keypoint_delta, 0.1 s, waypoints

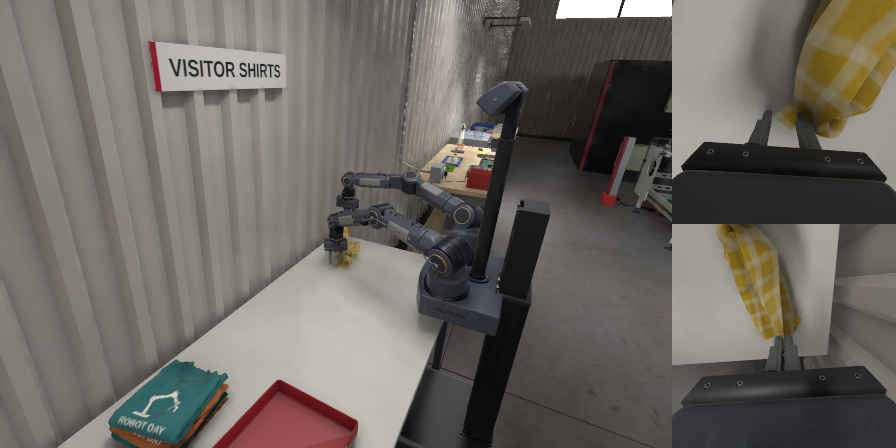R 87 728 1784, 0 100 -1, -89 0 46, 2. L 30 868 1574, 0 100 0, 99 0 11, 34. Base. Camera 889, 2 39 92, 100 -4 0

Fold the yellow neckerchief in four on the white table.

R505490515496500502504500498 L500499500500500500500501500 B500499500
